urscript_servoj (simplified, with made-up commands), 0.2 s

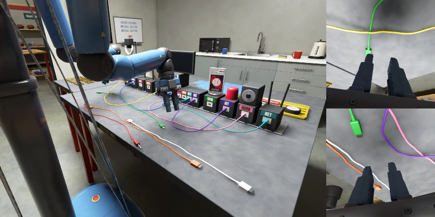R joints -10 -9 104 -23 -107 116, 344 -253 99, -14 -40 -91, 94 -34 0, 27. L joints 17 3 91 -24 -101 104, 385 404 98, -24 34 -91, -82 -57 0, 27. Torso joints 831. Base. Camera -150 -691 377, 65 65 -39, 70 -71 -1
right: servoj([-0.1700, -0.1548, 1.8120, -0.3929, -1.8623, 2.0172])
right: rq_move(181)
left: servoj([0.3045, 0.0506, 1.5937, -0.4175, -1.7601, 1.8177])
left: rq_move(181)
set_torso([0.831])
set_base([0.000, 0.000, 0.0000])

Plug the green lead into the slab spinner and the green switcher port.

right: servoj([-0.1416, -0.1595, 1.8124, -0.3895, -1.8642, 2.0334])
left: servoj([0.3079, 0.0534, 1.5863, -0.4117, -1.7758, 1.8652])
